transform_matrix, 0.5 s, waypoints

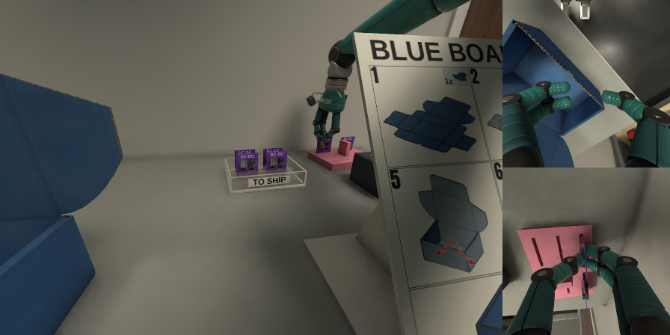R 372 -714 924, 11 -8 -99, 82 -55 14, 0, tips 0 -9 144, 12 6 146, -12 5 147. L 411 138 996, 0 0 -100, -2 100 0, 40, tips 0 29 130, 12 -28 130, -12 -28 130. Base. Head -51 22. Camera 166 -73 1070, 58 -73 -37, -78 -62 0
right matrix: 0.559 0.822 0.110 0.372 0.829 -0.553 -0.083 -0.714 -0.007 0.138 -0.990 0.924; gripper: 0.000; thumb: 0.000 -0.009 0.144; index: 0.012 0.006 0.146; middle: -0.012 0.005 0.147
left matrix: -1.000 -0.019 0.001 0.411 -0.019 1.000 0.001 0.138 -0.001 0.001 -1.000 0.996; gripper: 0.040; thumb: 0.000 0.029 0.130; index: 0.012 -0.028 0.130; middle: -0.012 -0.028 0.130
base: 0.000 0.000 0.000
head: -0.899 0.383

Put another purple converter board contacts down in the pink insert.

right matrix: 0.560 0.821 0.110 0.372 0.829 -0.554 -0.084 -0.714 -0.008 0.138 -0.990 0.914; thumb: 0.000 -0.006 0.143; index: 0.012 0.003 0.145; middle: -0.012 0.001 0.146
left matrix: -1.000 -0.015 -0.006 0.411 -0.015 1.000 0.001 0.138 0.006 0.001 -1.000 0.997; gripper: 0.041; index: 0.012 -0.029 0.130
head: -0.894 0.383
